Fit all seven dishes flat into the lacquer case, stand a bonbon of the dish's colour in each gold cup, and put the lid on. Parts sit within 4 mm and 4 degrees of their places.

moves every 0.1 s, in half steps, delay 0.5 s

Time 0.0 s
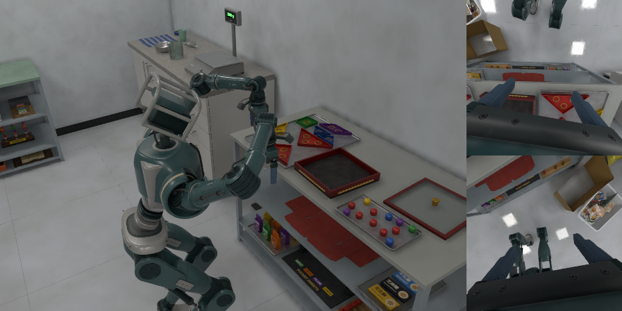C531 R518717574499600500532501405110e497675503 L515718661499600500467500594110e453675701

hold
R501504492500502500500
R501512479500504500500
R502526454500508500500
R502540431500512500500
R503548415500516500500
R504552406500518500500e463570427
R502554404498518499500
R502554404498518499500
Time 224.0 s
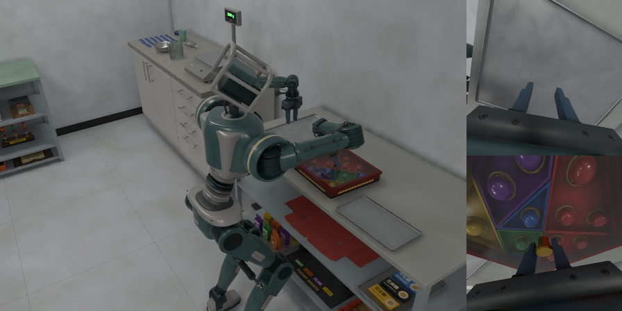C531 R606764658541591499499502600029e598689590 L562749741500600500575500566043e487695747

R500500500
hold
hold
hold
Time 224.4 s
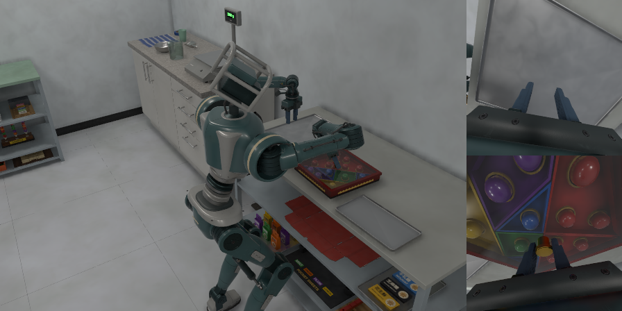C531 R606765658541591499499501600029e598690590 L562749741500600500575500566043e487695747

hold
hold
R500500500500500500531
hold
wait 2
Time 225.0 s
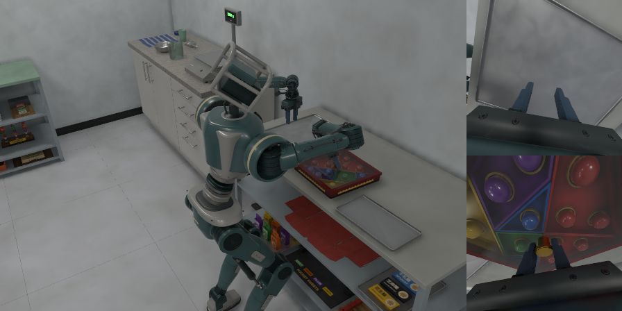C531 R606765658541591499499501600029e598690590 L562749741500600500575500566043e487695747

hold
hold
hold
R498492500
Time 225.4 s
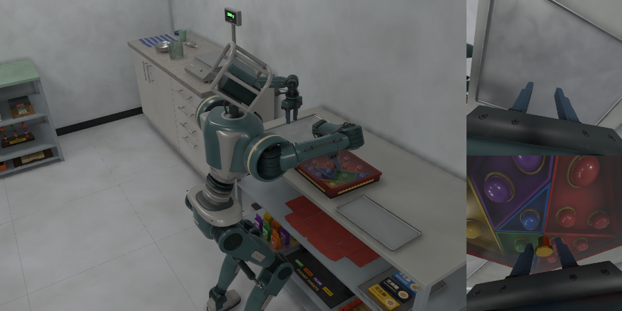C531 R606765658541591499499501600052e598690590 L562749741500600500575500566043e487695747

R498478500
R500460500
R502444500
R500430500
R500416500
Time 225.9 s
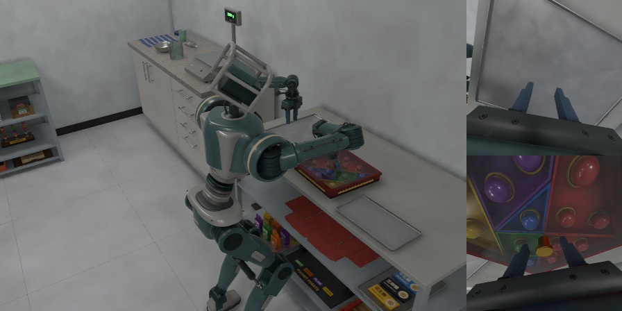C531 R606765658541591499499501600060e598689590 L562749741500600500575500566043e487695747

R500420500
R500432500
R500452500
R500470500
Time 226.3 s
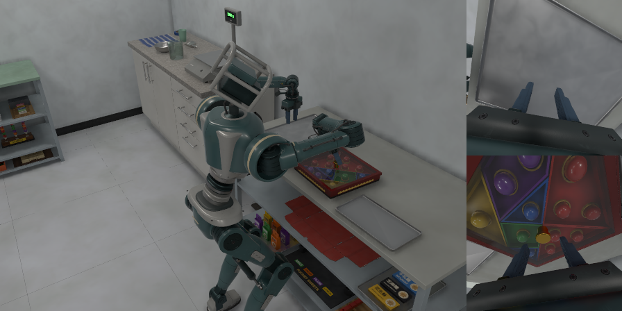C531 R606754658541591499499501600060e597684588 L562749741500600500575500566043e487695747

R502486500
hold
R500500500500502500500
hold
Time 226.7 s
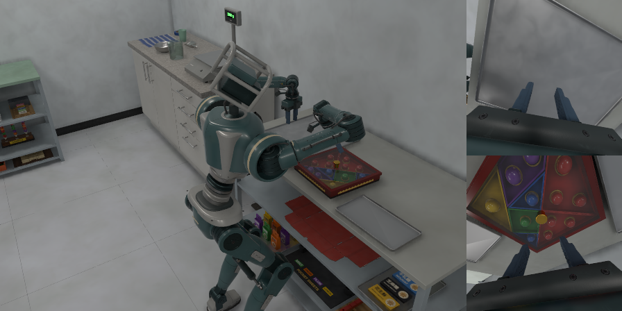C531 R606740658541591499498501600060e596679586 L562749741500600500575500566043e487695747

hold
hold
hold
hold
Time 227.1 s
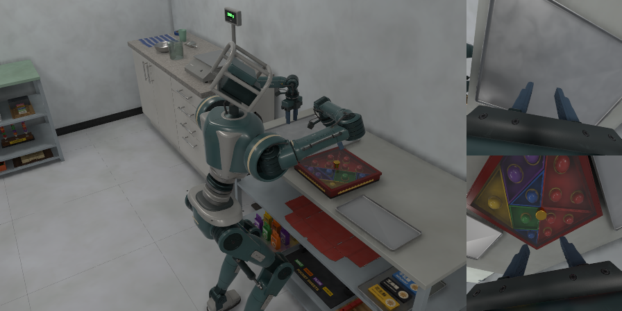C531 R606738658541591499499501600060e596677586 L562749741500600500575500566043e487695747

hold
hold
hold
hold
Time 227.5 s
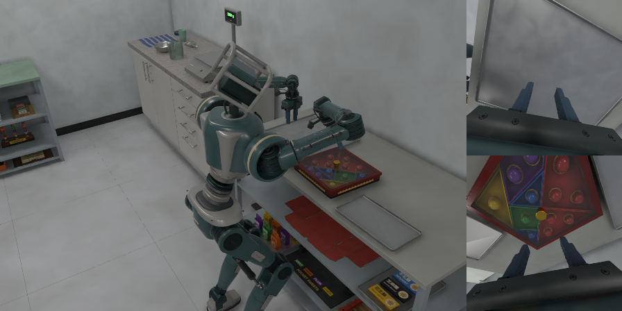C531 R606738658541591499499501600060e596677586 L562749741500600500575500566043e487695747

hold
hold
hold
hold
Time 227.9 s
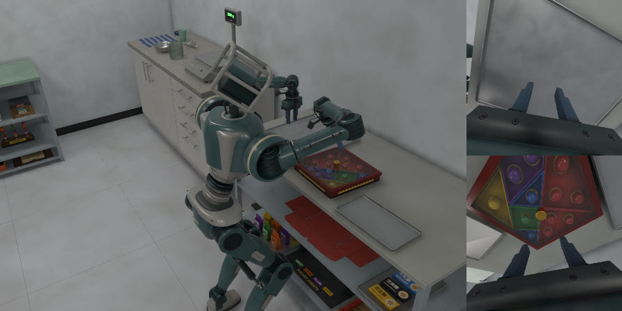C531 R606738658541591499499501600060e596677586 L562749741500600500575500566043e487695747

done
